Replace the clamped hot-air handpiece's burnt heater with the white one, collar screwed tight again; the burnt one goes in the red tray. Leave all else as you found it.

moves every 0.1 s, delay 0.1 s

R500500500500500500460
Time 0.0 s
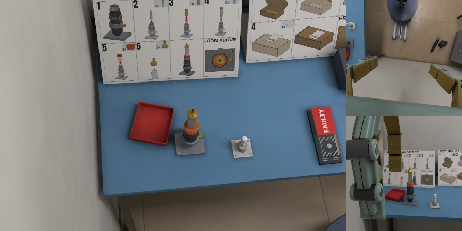C565 R522748258500600500509500400176e614595285

R500501504500501500460
R500502512500503500460
R499503525500505500460
R497504538500508500460
R496506547500511500462
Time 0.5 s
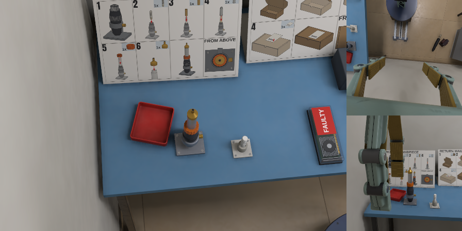C565 R522749266500600500503500400130e614594287

R497507552500512500500
R497507553501512500500
R497506554502512500500
R497507553502512500500
R497507553502512500500
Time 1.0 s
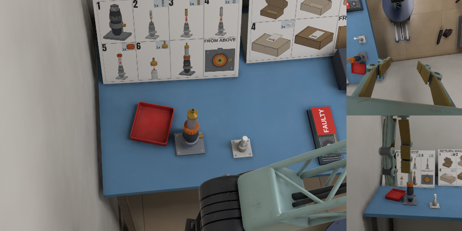C565 R520753294500600498480498402100e612594300

R496507553502512500500
R496506553502512500500
R497506554502512500500
R497507554503512501500
R496507553503512501500
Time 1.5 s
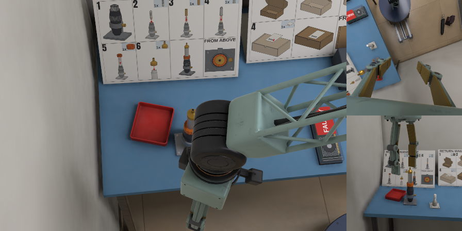C565 R518757324500600498458498409100e608596314

R496507552502512500500
R496507553502512500500
R497507553502512500500
R497508553503512500500
R496511553503513500500
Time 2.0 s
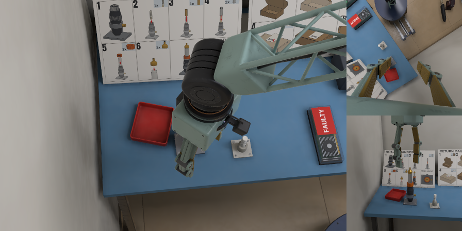C565 R516761354500600498438498421100e604600328

R496515551502514500500
R497519550502514500500
R497526545503516501500
R497534537503517501500
R498538525502516501500
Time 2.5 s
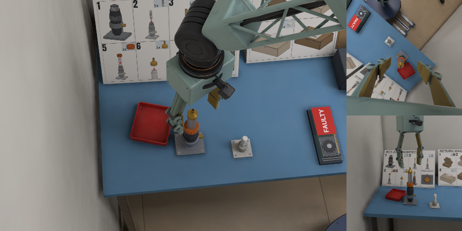C565 R515772380501600498418499442100e597608344

R498539512502514501500
R499531502502510501500
R499521498502506500500
R500510499
R500504499
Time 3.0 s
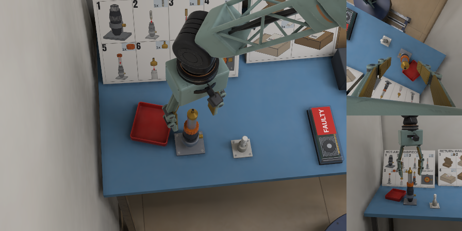C565 R514788385501600499408500460100e588618351

R500500500501500501500
hold
hold
R500501499500500500460
R500508499
R499516500
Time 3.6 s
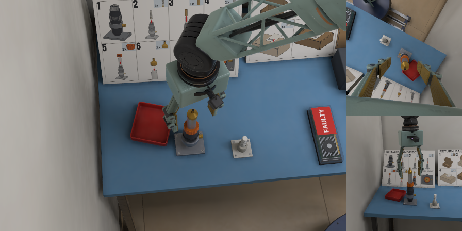C565 R514788385500600500408500460100e587618351

R499523500
R499526499
R499522499
R499515500
R501507500
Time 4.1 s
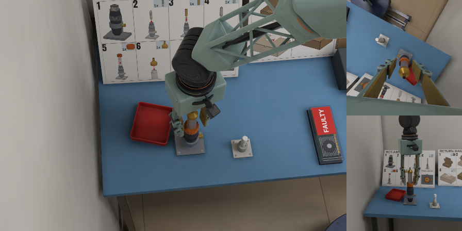C565 R514800385500600500408500460060e581624354

hold
R500499500
R500499500500500500460
R500500500500500500460
R500500500500500500460
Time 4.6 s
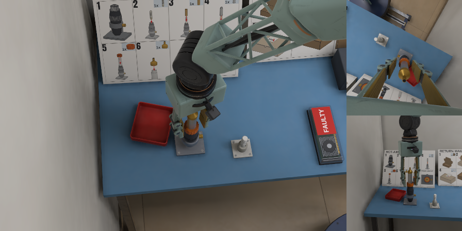C565 R514802385500600500408500460060e580625354

R500500500500500500460
R500500500500500500460
R500500500500500500490
R500500500500500500490
R500500500500500500490
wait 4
R500500500500483500500
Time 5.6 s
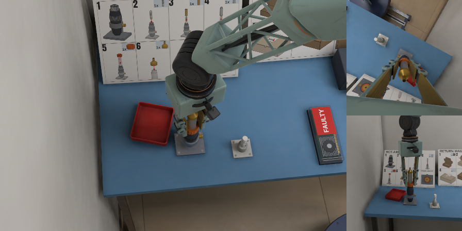C565 R514802385500600500408500460039e580625354

R500500500500466500500
R500500500500459500500
R500500500500459500500
R499500500500460500500
R499500500500460500500
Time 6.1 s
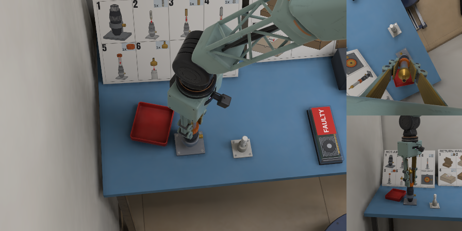C565 R514802385500600500452500412039e580625354

R499500500500460501500
R499500500500460501500
R499500499500460500500
R499500499500460500500
R499500499500460500500
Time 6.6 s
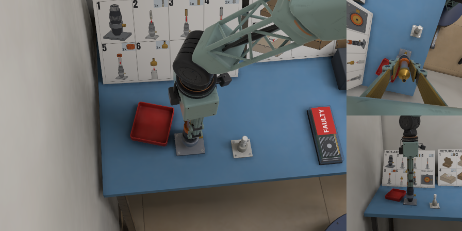C565 R514802385500600500528500404039e581625354

R499500499500460500500
R499500499500460500500
R499500499499460500500
R499500498499460500500
R499500498500461500500
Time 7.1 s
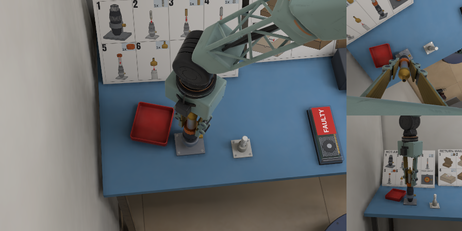C565 R514802385500600500587500452039e580625354

R500500498500461500500
R500500498499460500500
R500500498499460500500
R500500498500460500500
R500500498500460500500
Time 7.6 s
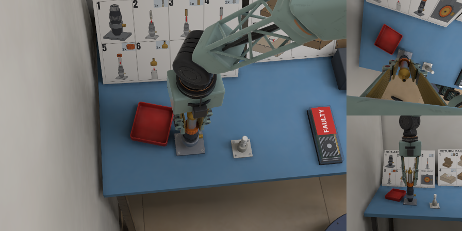C565 R514802385500600500596500527039e581625354

R500500498499460500500
R500500498499460499500
R500500498500471499500
R501500498500488500500
hold
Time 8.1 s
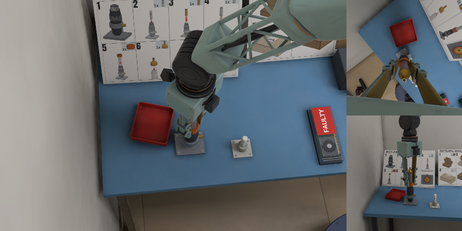C565 R514802385500600500560500580039e580625354

hold
R501500498499500499511
hold
hold
R500500500500501500500
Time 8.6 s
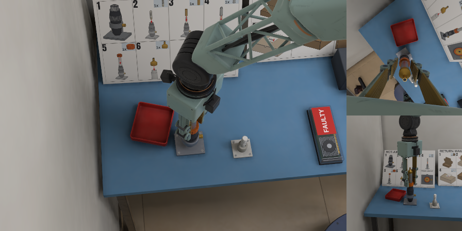C565 R514801384500600500559500580050e581625354

R500501501500505500500
R500500500500519500500
R500500500500533500500
R500500500500539500500
R500500500500539500500
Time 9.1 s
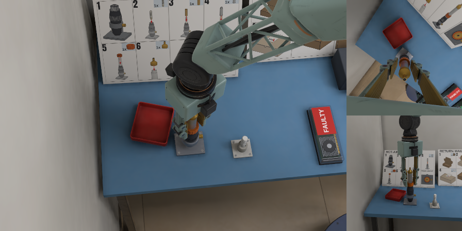C565 R514802384500600500584500554050e581625354

R500500500500539500500
R500500500500539500500
R500500500500539500500
R500500500500539500500
R500500500500539500500
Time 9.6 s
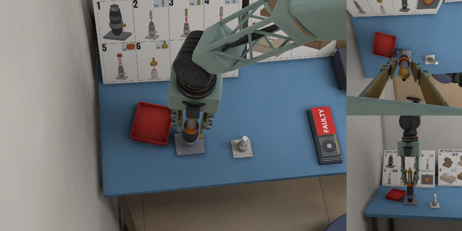C565 R514802384500600500598500481050e581625354

R500500500500539500500
R500500500500538500500
R500500500500538500500
R500500500500539500500
R500500500500539500500
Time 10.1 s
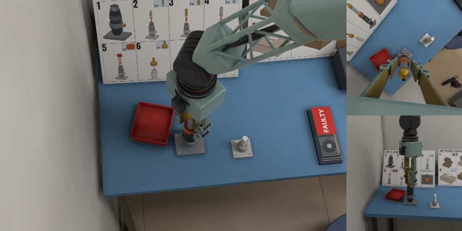C565 R514802385500600500558500418050e581624354

R500500500500539500500
R500500500500539500500
R500500500500539500500
R500500500500539500500
R500500500500539500500
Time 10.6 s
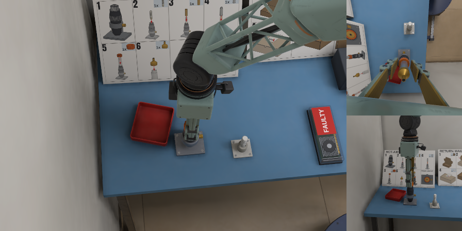C565 R514802385500600500485500401050e581624354

R500500500500538500500
R500500500499538500500
R500500500499539500500
R500500500500539500500
R500500499500539500500
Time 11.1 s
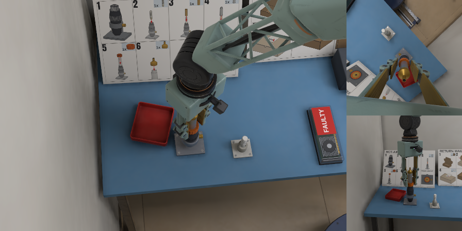C565 R514802385500600500421500439050e581624354

R500500500500539500500
R500500500500539500500
R500500500500538500500
R500500500500539500500
R500500500500539500500
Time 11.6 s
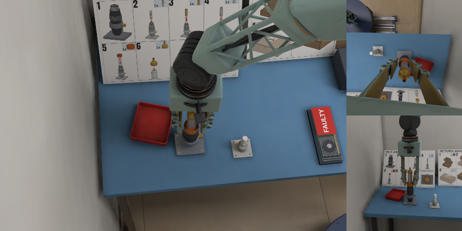C565 R514802384500600500401500510050e581624354

R500500500500539500500
R500500500500538500500
R500500500500539500500
R500500500500539500500
R500500500500532500500
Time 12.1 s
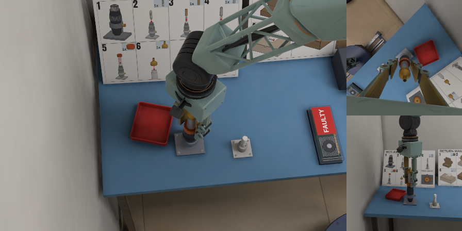C565 R514802384500600500436500576050e581624354

R500500500500517500500
hold
hold
R500500500500499500460
R500500500500500500460
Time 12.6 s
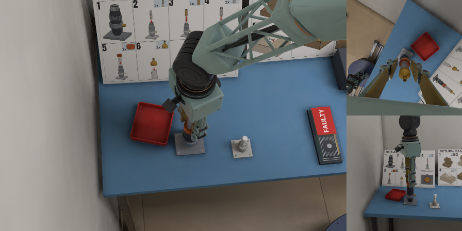C565 R514802384500600500454500589050e581624354

R500500500500500500460
R500500499500500500490
R500500499500493500490
R500500499500478500490
R500500499500465500500
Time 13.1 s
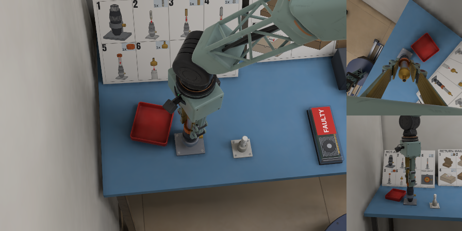C565 R514802385500600500447500585039e581625354

R500500499500461500500
R500500499500460500500
R500500499500460500500
R500500499500460500500
R500500499500461500500
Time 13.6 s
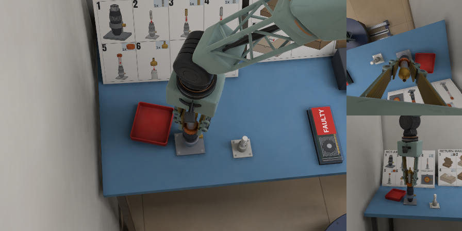C565 R514801385500600500403499526039e581624354

R500500499500461500500
R500500499500460499500
R500500499500460499500
R500500499500460500500
R500500499500461500500
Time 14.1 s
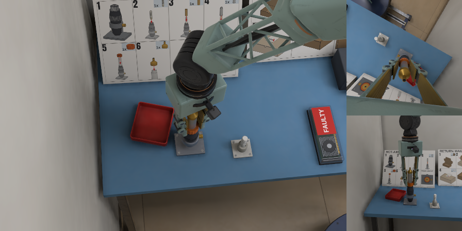C565 R514801385500600500412500452039e581624354

R500500499500461500500
R499500499500460500500
R499500499500460500500
R499500499500460500500
R499500499500460500500
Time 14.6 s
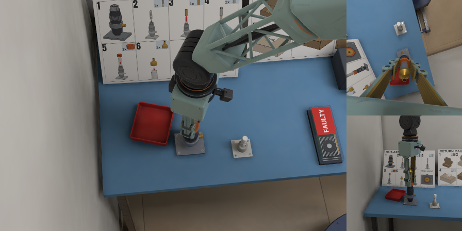C565 R514801385500600500470500405039e581624354

R499500499500460500500
R499500499500461500500
R499500499500461500500
R499500499500460500500
R499500499500460500500
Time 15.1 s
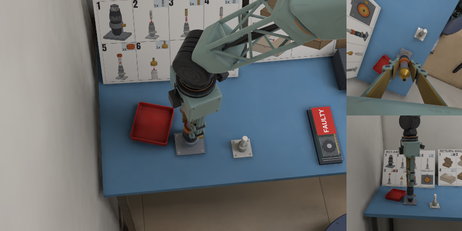C565 R514801385500600500544500410039e581625354

R499500498500460500500
R499500498500461500500
R500500498500461500500
R500500499500460500500
R500500498500460500500
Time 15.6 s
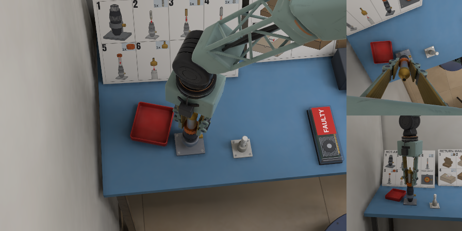C565 R514801385500600500594500466039e581624354

R500500498499460500500
R500500498499460500500
R500500498500461500500
R500500498500461500500
R500500498499460500500
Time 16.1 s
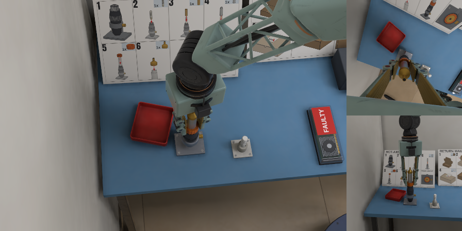C565 R514801385500600501592500540039e581624354

R500500498499460500500
R500500498500469500500
R500500498500486500500
hold
hold
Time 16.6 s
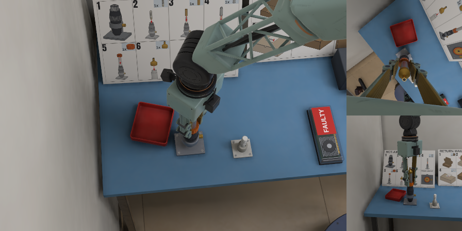C565 R514801385500600500560500580039e581624354

R500500499499499500511
hold
R500500498500500500500
hold
hold
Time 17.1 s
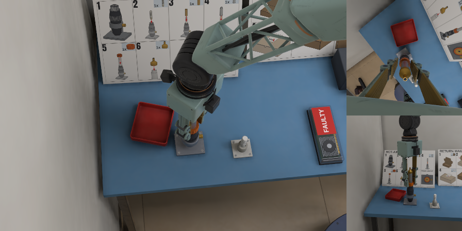C565 R514801384500600500560500580050e581624353

hold
R500501500500503500500
R500501501500517500500
R500500500500532500500
R500499500500538500500
